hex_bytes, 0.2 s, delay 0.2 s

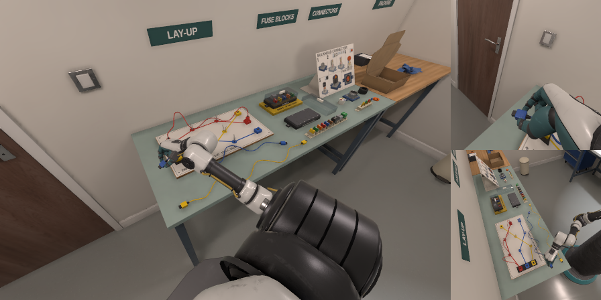R -237 541 462, -44 89 -7, -72 -30 63, 6, tips 16 33 124, 15 62 125, 7 45 62, -10 43 56, -22 42 51. Base. Head -52 45. Camera 680, 0 72 70, 100 0 0

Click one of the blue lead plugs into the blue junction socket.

7198B57DF7CC6A45DEFFF8138367DF8137C37DE800800800800800800800800800800800800800800
